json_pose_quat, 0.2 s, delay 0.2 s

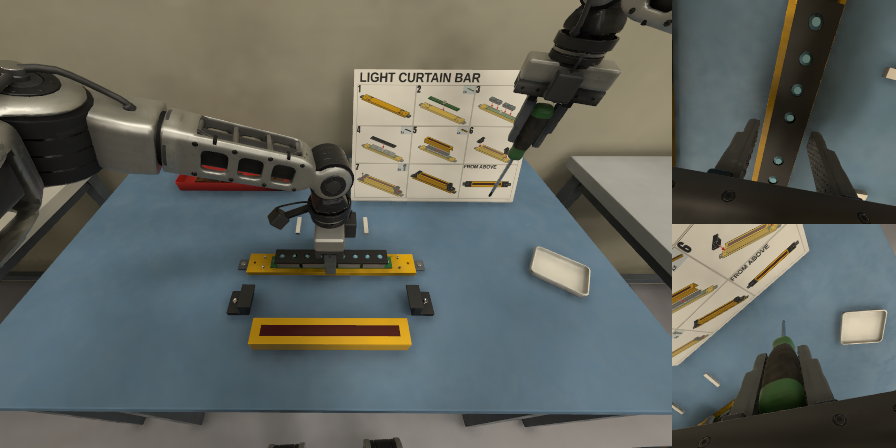R 526 -361 227, 0 0 -100, -48 -88 0, 29. L 413 -5 38, 0 0 -100, 100 -4 0, 50. Base. Head -2 49. Camera 118 -3 470, 66 -3 -75, -4 -100 0
{"right": {"position": [0.526, -0.361, 0.227], "rotation": [0.001, -0.968, 0.250, 0.002], "gripper": 0.029}, "left": {"position": [0.413, -0.005, 0.038], "rotation": [0.000, -0.723, -0.691, 0.000], "gripper": 0.050}, "base": [0.000, 0.000, 0.000], "head": [-0.042, 0.850]}

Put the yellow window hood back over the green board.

{"right": {"gripper": 0.019}, "left": {"position": [0.413, -0.005, 0.048]}}
